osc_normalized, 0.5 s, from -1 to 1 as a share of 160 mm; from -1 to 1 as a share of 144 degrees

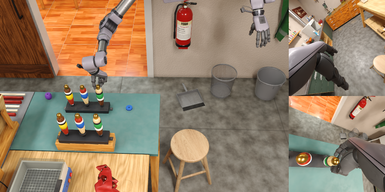R 363 -607 222, 24 -20 -95, -73 61 -32, 34, tips 15 23 125, 23 71 126, 5 71 125, -11 40 66, -27 37 60. L 418 341 434, 0 0 -100, -100 0 0, 96, tips 15 12 123, 26 -105 124, 5 -106 125, -16 -106 122, -40 -102 103. Base. Camera 1669 -508 1482, -67 10 -73, 19 98 -5

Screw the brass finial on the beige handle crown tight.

[0.000, 0.000, 0.000, 0.000, 0.000, 0.008, 0.50, -0.001, 0.034, 0.000, -0.007, -0.033, 0.000, 0.000, -0.032, 0.000, 0.000, 0.000, 0.000, 0.000, 0.000, 0.000, 0.000, 0.000, 0.000, 0.000, 0.000, 0.000, -1.00, 0.000, 0.000, 0.000, 0.000, 0.000, 0.000, 0.000, 0.000, 0.000, 0.000, 0.000, 0.000, 0.000, 0.000, 0.000, 0.000, 0.000, 0.000]
